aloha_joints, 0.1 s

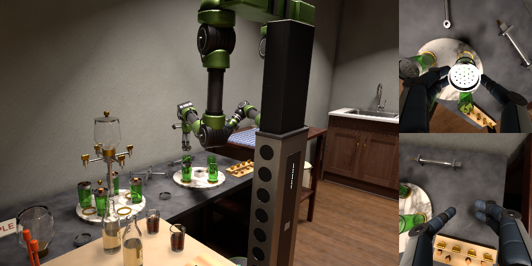R joints 28 -17 117 50 -106 48, 409 -250 173, 48 13 -87, 26 -96 0, 34, tips 0 -26 146, 12 25 147, -12 25 146. L joints -23 -6 112 18 -70 153, 438 35 170, 0 0 -100, 64 -76 0, 50, tips 0 33 145, 12 -35 147, -12 -34 147. Torso joints 770. Base. Camera -644 1049 608, 68 -70 -23, -71 -70 2
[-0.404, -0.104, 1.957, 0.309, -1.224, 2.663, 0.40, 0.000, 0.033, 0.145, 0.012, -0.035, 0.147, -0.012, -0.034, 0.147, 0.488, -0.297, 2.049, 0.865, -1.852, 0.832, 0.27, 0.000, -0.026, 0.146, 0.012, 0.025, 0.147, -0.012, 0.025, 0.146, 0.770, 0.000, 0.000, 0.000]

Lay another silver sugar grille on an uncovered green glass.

[-0.405, -0.106, 1.952, 0.309, -1.216, 2.662, 0.28, 0.000, 0.021, 0.142, 0.012, -0.025, 0.145, -0.012, -0.025, 0.145, 0.488, -0.297, 2.050, 0.865, -1.852, 0.832, 0.27, 0.000, -0.027, 0.145, 0.012, 0.025, 0.147, -0.012, 0.026, 0.146, 0.770, 0.000, 0.000, 0.000]
